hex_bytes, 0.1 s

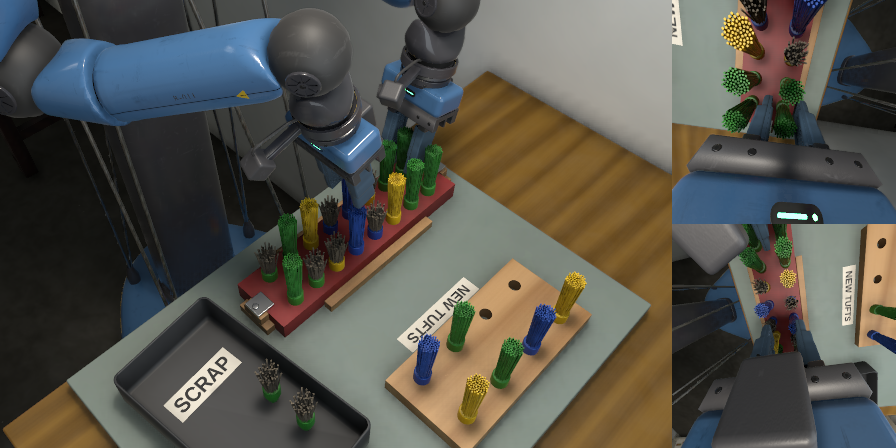R 14 593 531, 17 97 17, 71 0 -71, 33. L 88 666 648, -17 97 -17, -70 0 71, 32. Base. Camera 1549, 0 78 62, 100 0 0

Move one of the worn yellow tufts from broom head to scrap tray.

800800800800800800A578137FF7BB80080080097A800800800
